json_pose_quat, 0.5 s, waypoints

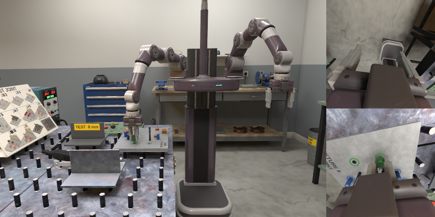R 462 -440 98, 1 0 -100, 0 -100 0, 21. L 510 283 279, 0 0 -100, 0 -100 0, 94. Base. Camera 1580 -249 481, -98 -3 -19, -3 100 -2
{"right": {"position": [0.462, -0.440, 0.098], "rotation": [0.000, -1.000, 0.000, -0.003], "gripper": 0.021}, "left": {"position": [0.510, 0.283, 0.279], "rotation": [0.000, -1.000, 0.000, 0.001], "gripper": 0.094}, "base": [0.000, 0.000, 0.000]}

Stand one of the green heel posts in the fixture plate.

{"right": {"position": [0.462, -0.439, 0.085], "gripper": 0.010}, "left": {"position": [0.510, 0.284, 0.279], "rotation": [-0.001, -1.000, 0.000, 0.001]}}
